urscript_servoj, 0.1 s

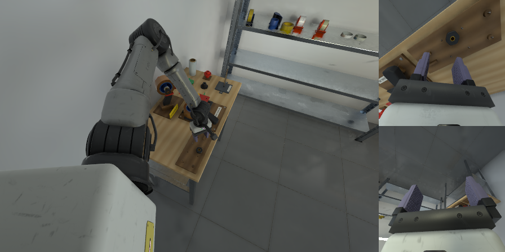R joints 102 34 -94 86 -80 87 -47, 596 -165 423, 7 9 -99, -98 -16 -8, 94. L joints -16 98 -39 116 -104 32 -43, 254 499 96, 5 -13 -99, -95 -32 -1, 51. Torso joints 498. Base. Head 86 54. Camera 165 73 788, 4 58 -81, 100 -7 0
servoj([1.7721, 0.5957, -1.6344, 1.5063, -1.4021, 1.5151, -0.8265]) # right
rq_move(0) # right
servoj([-0.2740, 1.7089, -0.6788, 2.0257, -1.8197, 0.5575, -0.7428]) # left
rq_move(118) # left
set_torso([0.498])
set_base([0.000, 0.000, 0.0000])
set_head([1.4996, 0.9487])

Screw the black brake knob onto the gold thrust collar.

servoj([-0.2792, 1.6536, -0.6394, 2.0578, -1.9379, 0.6732, -0.7928]) # left
set_base([0.000, 0.000, -0.0003])
